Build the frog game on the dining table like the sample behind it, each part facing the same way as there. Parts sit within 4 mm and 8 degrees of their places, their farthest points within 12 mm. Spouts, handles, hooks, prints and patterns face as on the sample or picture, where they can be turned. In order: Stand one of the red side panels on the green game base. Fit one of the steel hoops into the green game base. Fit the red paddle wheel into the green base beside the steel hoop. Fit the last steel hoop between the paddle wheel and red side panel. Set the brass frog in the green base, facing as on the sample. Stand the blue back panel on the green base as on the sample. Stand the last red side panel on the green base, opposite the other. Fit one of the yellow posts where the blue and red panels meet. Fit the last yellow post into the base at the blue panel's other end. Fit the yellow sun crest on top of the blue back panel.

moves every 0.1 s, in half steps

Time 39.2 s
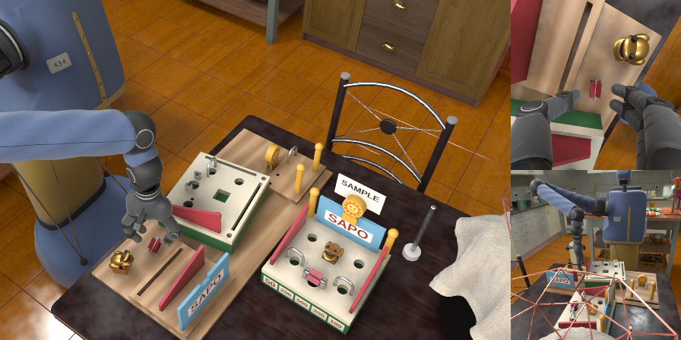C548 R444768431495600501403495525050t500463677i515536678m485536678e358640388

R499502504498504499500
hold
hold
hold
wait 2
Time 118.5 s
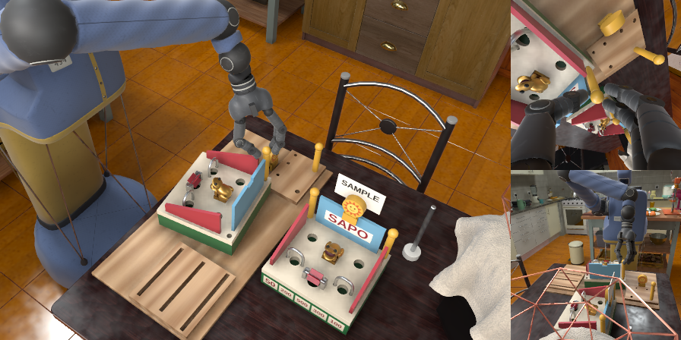C548 R516733479530592477593477529025t500475676i515523678m485523678e413618433

R502472501514500520500e500502497
R504474498516500521500e501504498
R504480498513500519500
R504482498513500516500
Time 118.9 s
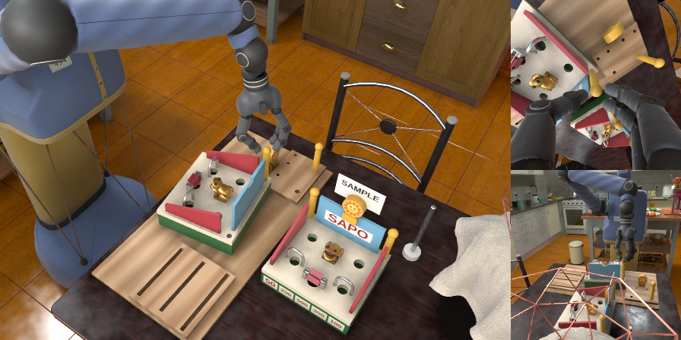C548 R516729479516598488596488527025t500475676i515524678m485523678e413618433

R507482498513500516500
R511486493514500520500e519498524
R513490490516500524500e525488539
R510490495510500516500e518492528
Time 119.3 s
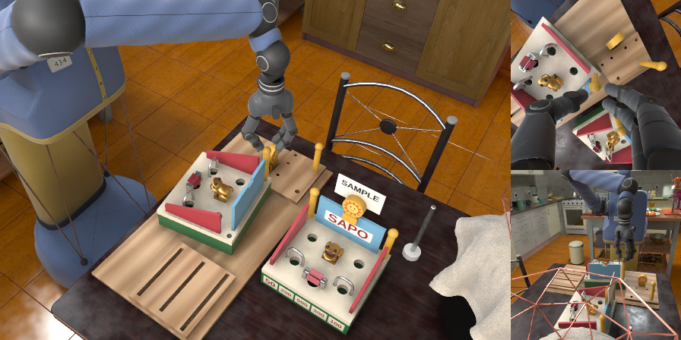C548 R518726477501600499597499526025t500475676i515524678m485523678e416617437

R502494501503500505500e508500509
hold
hold
hold
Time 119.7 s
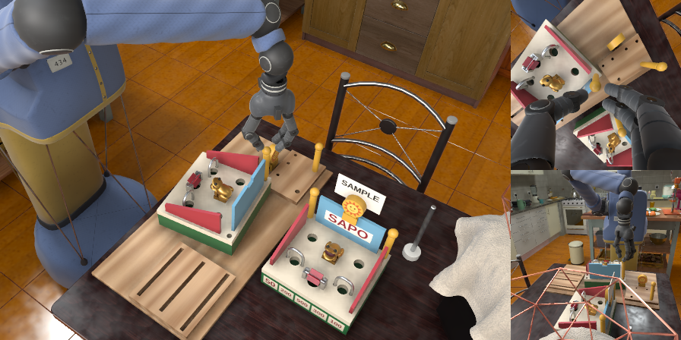C548 R518726477500600500597500526025t500475676i515524678m485523678e417616438

hold
R500498503
hold
Rt500504500i500496500m500495500
hold
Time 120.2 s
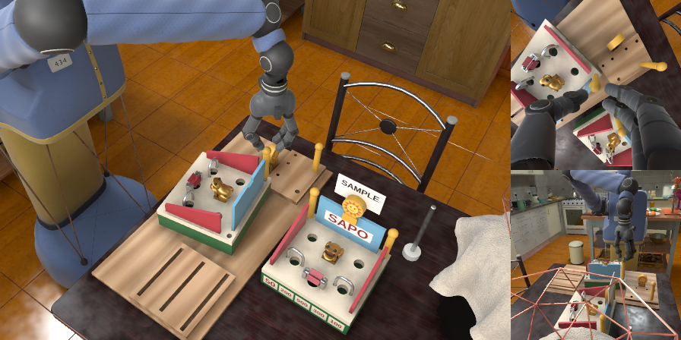C548 R518726477500600500597500526024t500476676i515523678m485522678e417616439

Rt500504500i500496500
Rt500504500i500496500m500495500
Rt500504500i500496500m500495500
Rt500504500i500496500
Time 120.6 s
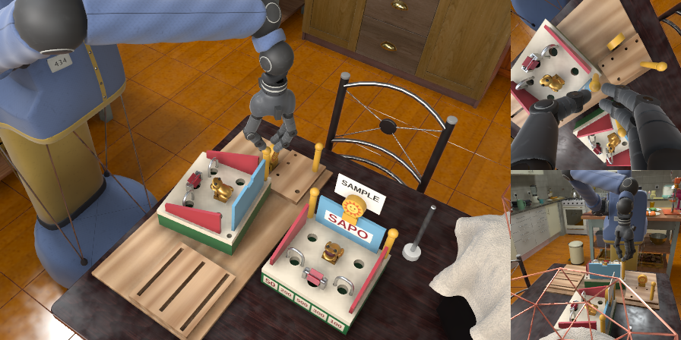C548 R518726477500600499597500526012t500481676i515518678m485516678e417616439

Rt500504500i500496500m500495500
Rt500504500i500496500m500495500
Rt500504500i500496500m500495500
Rt500504500i500495500m500495500
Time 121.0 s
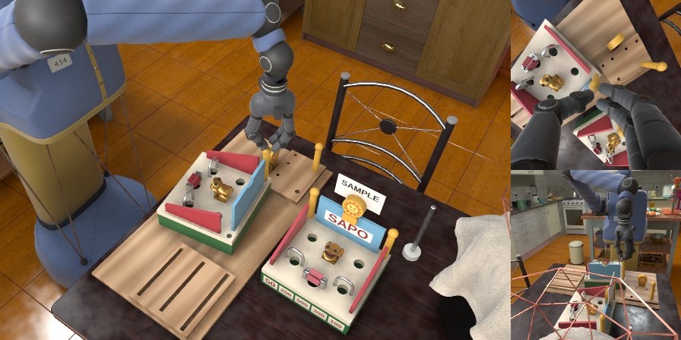C548 R518726477500600499597500526003t500486676i515513678m485510678e417616439

Rt500504500i500495500m500496500
Rt500504500i500495500
R500500503t500502499i500499499m500498499
R500502503t500507497i500495498m500493498
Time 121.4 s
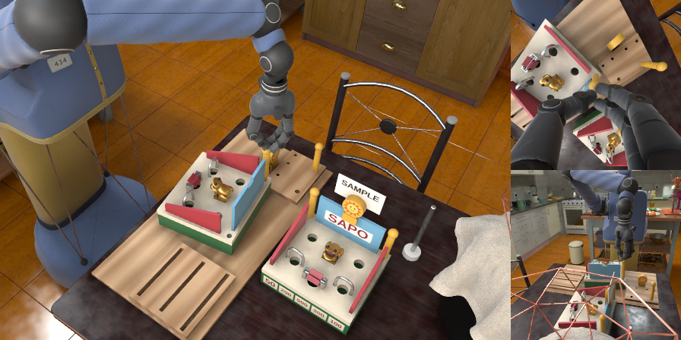C548 R518726477500600499597500526000t500491676i515508678m485507678e417616439

R500506503t500513494i500490496m500489495
R500510503t500517492i500487495m500486494
R500512503t500510495i500493497m500491496
R499516504t500504498i500498499m500496498
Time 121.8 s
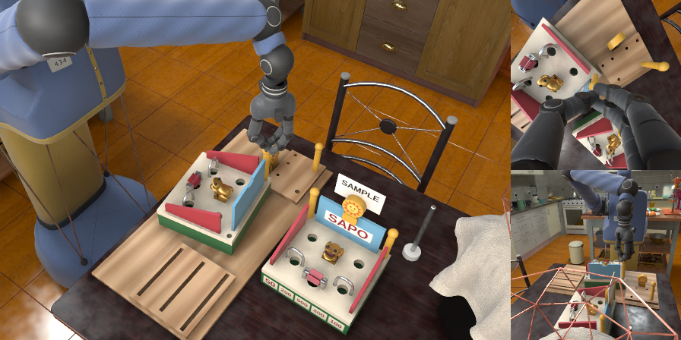C548 R519728477500600500597500526000t500494675i515505676m485504677e418617438

R499524504t500509495i500493497m500492496
R500532503t500515492i500489495m500488494
R500540503t500515493
R499546502t500512495i500491497m500490496
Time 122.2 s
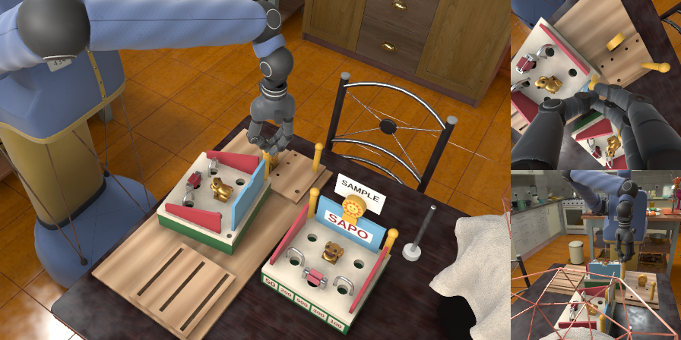C548 R519730477500600500597500526000t500494674i515506676m485503677e419619437

R499542502t500508497i500494498m500493497
R497532500t500504499i500496500m500496499
R497520500t500501501i500499501m500498500
R497506500e499498502
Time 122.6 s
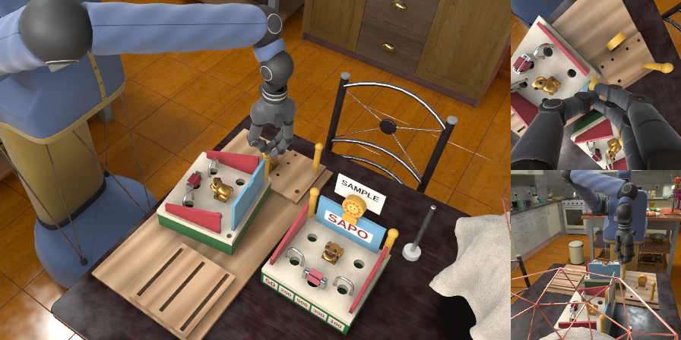C548 R519732477500600500597500526000t500494674i515506676m485504678e419621437

R499492502
R497478503
R496472505m500499498
Ri500498499
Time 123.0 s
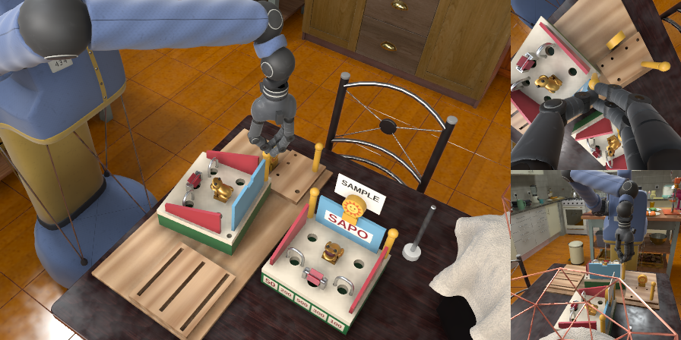C548 R519729477500600500597500526000t500493676i515506677m485505678e418618438

Rt500503499i500497499m500498499
Rt500505498i500496499m500496499
Rt500506497i500495498m500495498
Rt500504498i500496498m500496498
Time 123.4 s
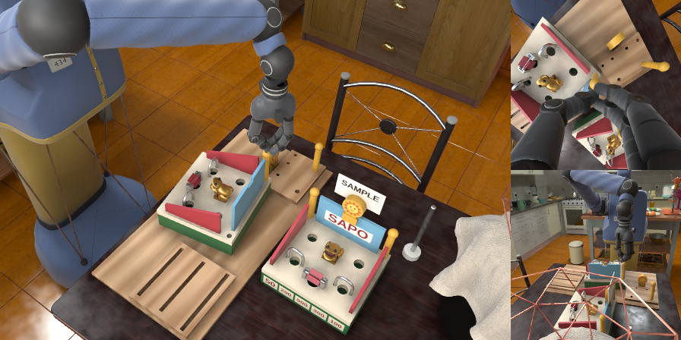C548 R519728477500600500597500526000t500494675i515506677m485505677e418618438

Rt500502499i500498499m500497499
Rt500499500i500501500m500499500
Ri500500501
Ri500499500
Rt500501500i500499500
Rt500501500
hold
Rm500500499
hold
hold
Rm500499500
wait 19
R499494504t500499500i500501500m500501500
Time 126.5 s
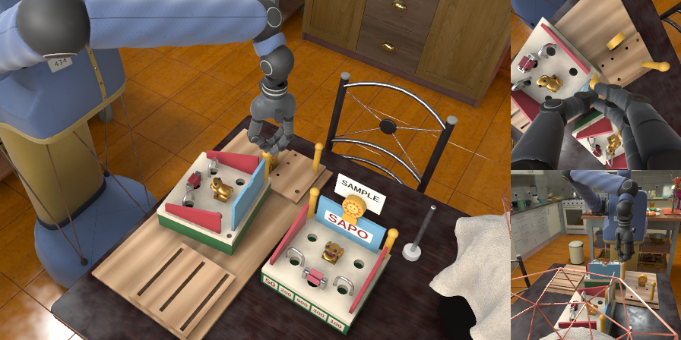C548 R519728477500600499597500526000t500493676i515506678m485506678e418618438

R500492503500498500500t500491501i500509501m500509501
R503490505500492500500t500481501i500520501m500516500
R505490507500486497500t500475501i500523500m500526500
R508490512498478496500t500481500i500519500
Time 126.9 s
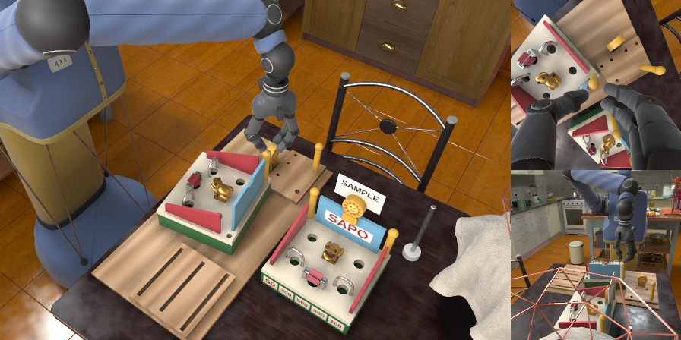C548 R519727477501600500595499532022t500476677i515522678m485520678e418617439

R511492515500472494500
R517496517500468494500e504492514
R517498517500466494500
R516496519498464493500t500499500
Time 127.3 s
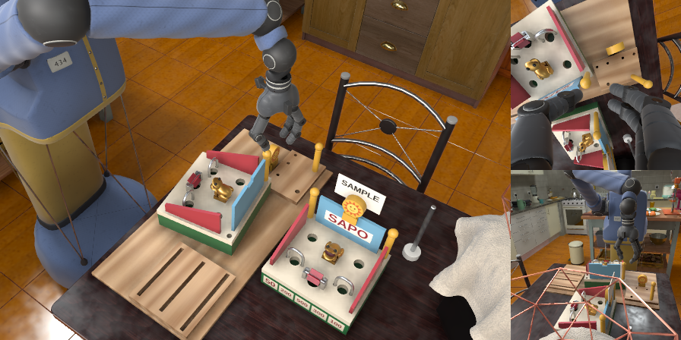C548 R523726481505600500582496556044t500466677i515533678m485533678e418614442

R516498516497464495500
R516500516497464495500
R517500517497466495500
R517500517498466493500
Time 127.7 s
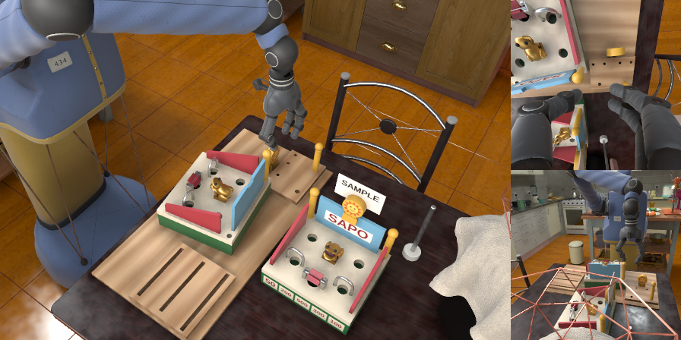C548 R527727483509600499566495575045t500465677i515533678m485533678e419613445

R517500517496464492500e504494514
R517500517495464493500
R516500519495466493500
R517502517495466493500
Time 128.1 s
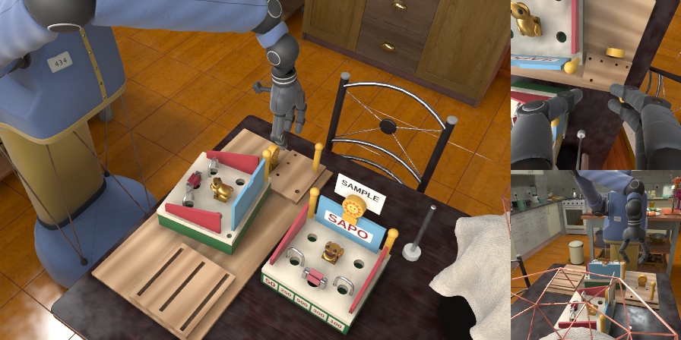C548 R532727487514599499540495592045t500465677i515533678m485533678e420611448

R517504517494464495500
R516504516494466495500
R516502516494466495500e507494516
R516502516492466494500e507494516
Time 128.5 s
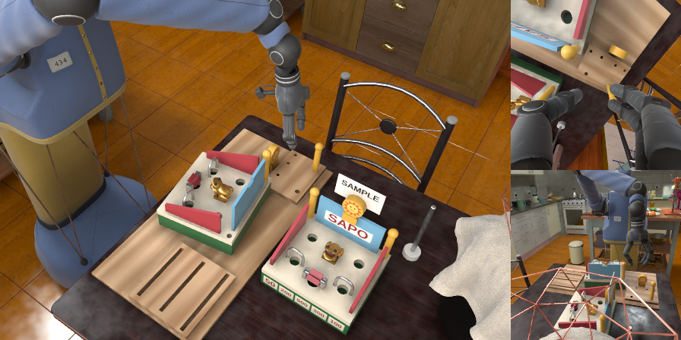C548 R536729490518598498514499599045t500465677i515533678m485533678e421609452

R516502519492466494500e507496514
R516504516492464494500e508498515
R517506514492466494500e507500514
R517506514494466495500e510502513
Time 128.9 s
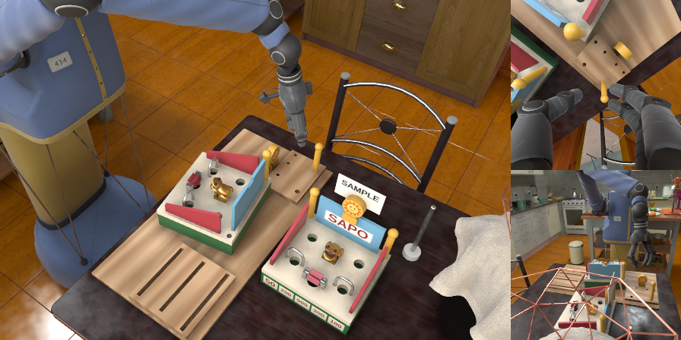C548 R540730493523597498487505599045t500465677i515533678m485533678e422608456

R516504516492466494500
R516506516490466494500
R516508516490466494500
R518506515491466495500
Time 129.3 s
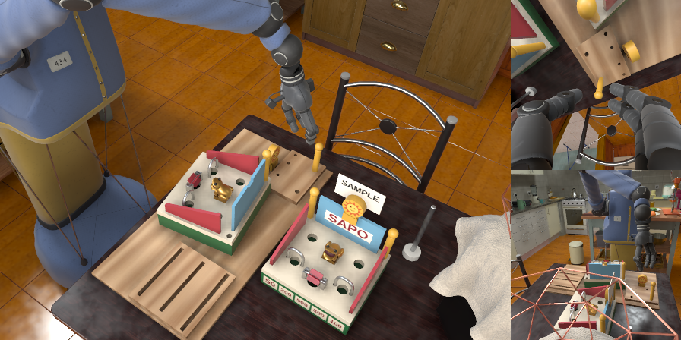C548 R544732496527596498461513591045t500465677i515533678m485533678e424607460

R515508513491466495500e513512503
R515508513490466494500e513522490
R515510513490466494500e513518498
R515512513490466494500
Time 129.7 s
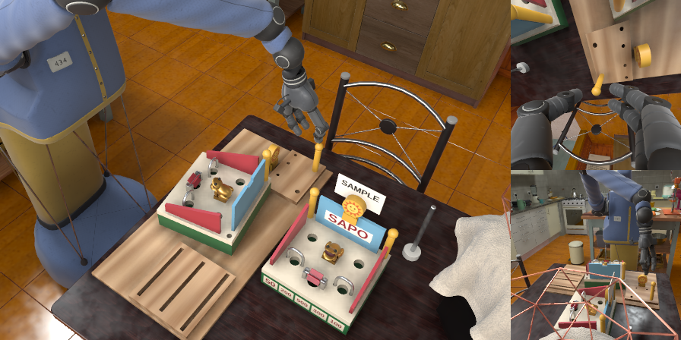C548 R548735498531595498439522576045t500465677i515533678m485533678e426609460

R514510514490468494500
R512512513487468494500e515520494
R512514510487466494500e515526489
R512516507488468495500e513518498
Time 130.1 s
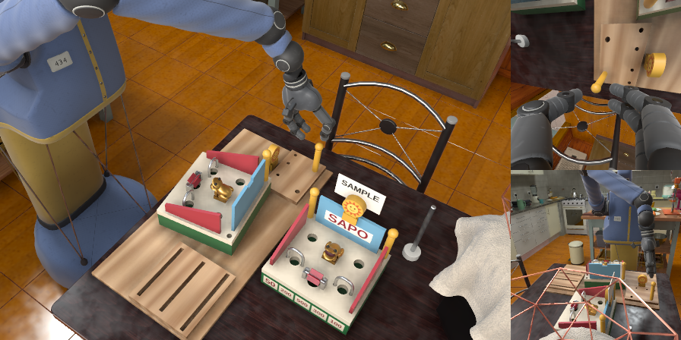C548 R551738500535593498423531556045t500465677i515533678m485533678e428611461

R511516509488468495500e512520495
R508514506488472495500e513526485
R505514504490476494500e510520488
R505508504491482495500e507510498
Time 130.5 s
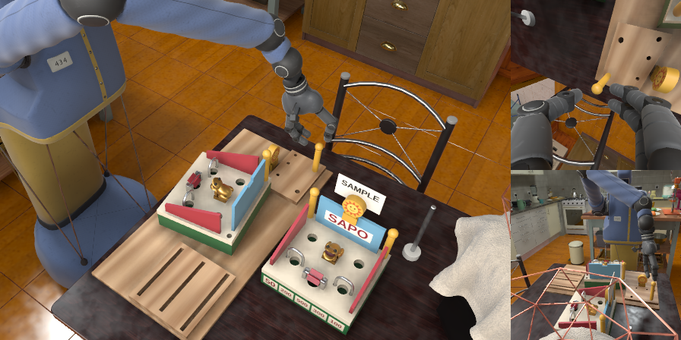C548 R553742500539592497414537536045t500465677i515533678m485533678e430614459

R502506504494486498500e506508502
hold
R500500503498496499500
hold
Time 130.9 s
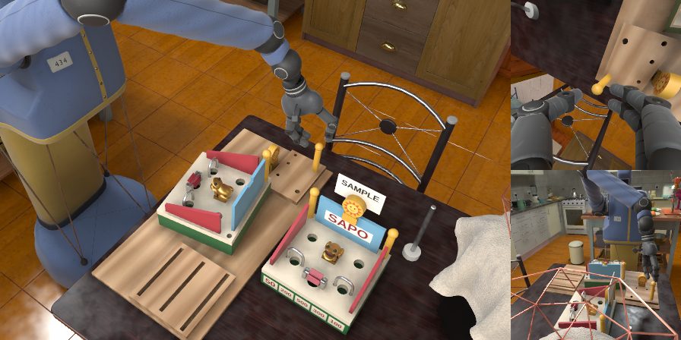C548 R553743501540592497413539530045t500465677i515533678m485533678e430614460

hold
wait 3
R504508501t500505500i500494500m500495500
R510520501
R514530502t500505500i500494500m500495500
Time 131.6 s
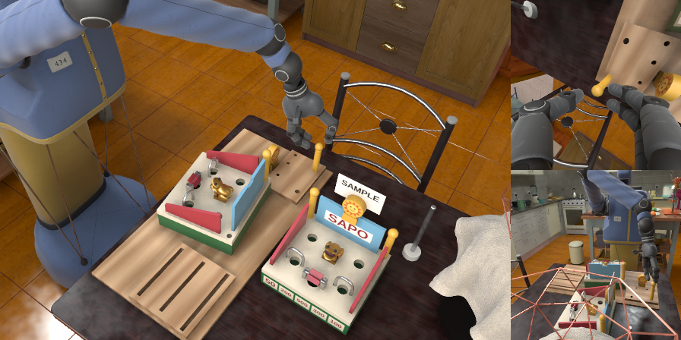C548 R554745500540592497413539530038t500468677i515529678m485530678e431616460

R514530502t500505500i500494500m500495500e525538492
R509518502t500505500i500494500m500495500e519538484
R503508503t500505500i500494500m500495500e511530483
Rt500505500i500494500m500495500e508518491
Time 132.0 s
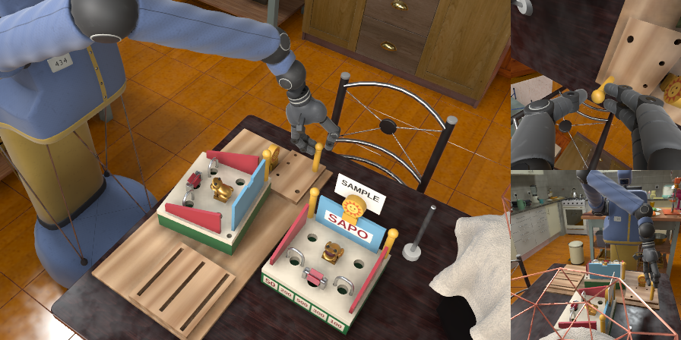C548 R557750500540592497413539530026t500474677i515522678m485525678e434622457

Rt500505500i500494500m500495500
Rt500505500i500494500m500495500
Rt500505500i500494500m500495500
Rt500505500i500494500m500495500
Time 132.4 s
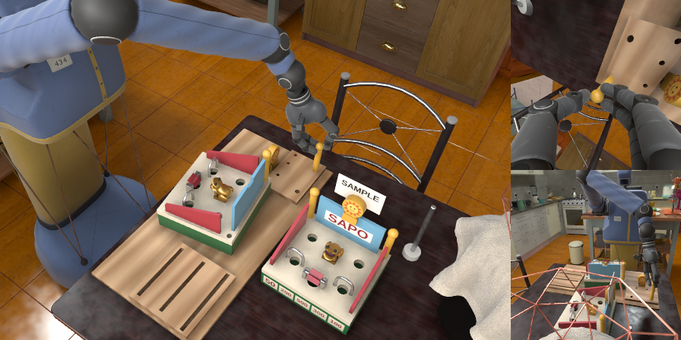C548 R557750500540592497413539530015t500480677i515516679m485519678e434623457

Rt500499500i500499499m500495500
Rt500502499i500497499m500499500
Rt500507498i500494498m500497499
Rt500511496i500492497m500495497
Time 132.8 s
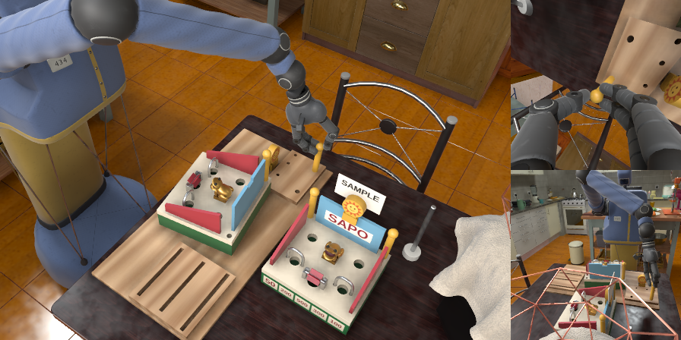C548 R557750500540592497413539530013t500480677i515515679m485517678e434623457

Rt500509497m500495498
Rm500495498
R500494503t500508497
R500486503
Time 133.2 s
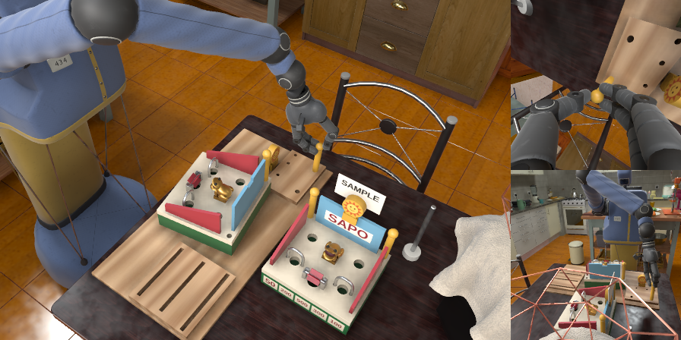C548 R557750500540592497413539530012t500481677i515515679m485517678e434623457

R500470500t500509497i500492497
R501454498m500494498
R504432493
R504416485
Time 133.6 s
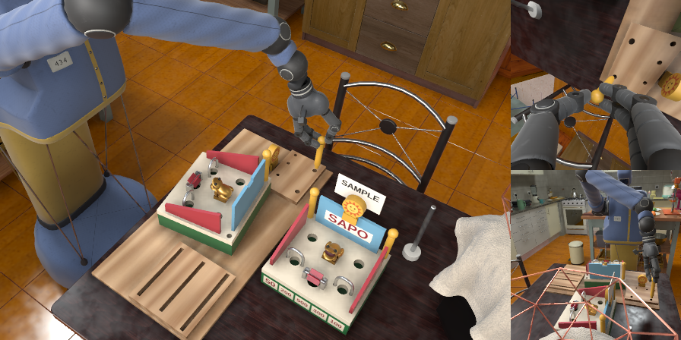C548 R557740499540591497413539530011t500481677i515515679m485517678e431618457

R499408476
R494406464e464460493
R485408453e456458487
R477414447e453464478
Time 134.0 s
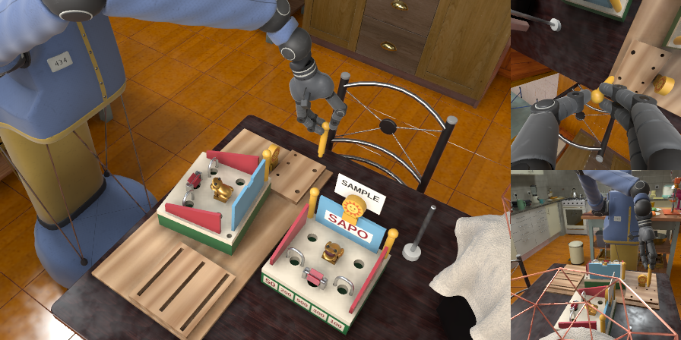C548 R556722492540591498413539530011t500481677i515515679m485517678e422608455

R468424439e449468470
R462432434e446470465
R456440431e444474461
R450448429e440478457
